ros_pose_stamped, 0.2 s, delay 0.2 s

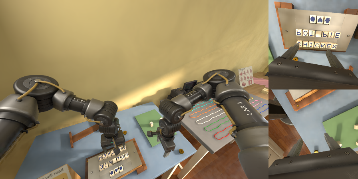R 364 -224 99, 0 0 -100, 100 2 0, 75. L 413 48 99, 0 0 -100, -6 100 0, 93. Base. Camera 138 -15 666, 83 -16 -54, -19 -98 0
right_pose: {position: {x: 0.3638, y: -0.2245, z: 0.0988}, orientation: {x: 0.700, y: 0.714, z: 0.001, w: 0.000}}
right_gripper: {position: 0.0746}
left_pose: {position: {x: 0.4134, y: 0.0479, z: 0.0987}, orientation: {x: 0.028, y: -1.000, z: -0.001, w: 0.001}}
left_gripper: {position: 0.0926}
base: {forward: 0.0000, left: 0.0000, turn_left: 0.000}

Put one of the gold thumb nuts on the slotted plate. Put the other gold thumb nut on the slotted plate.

right_pose: {position: {x: 0.3550, y: -0.3417, z: 0.0735}, orientation: {x: 0.689, y: 0.725, z: 0.002, w: -0.001}}
right_gripper: {position: 0.0376}
left_pose: {position: {x: 0.5233, y: -0.0061, z: 0.0738}, orientation: {x: 0.093, y: -0.996, z: -0.002, w: 0.001}}
left_gripper: {position: 0.0382}
base: {forward: 0.0001, left: 0.0000, turn_left: 0.000}
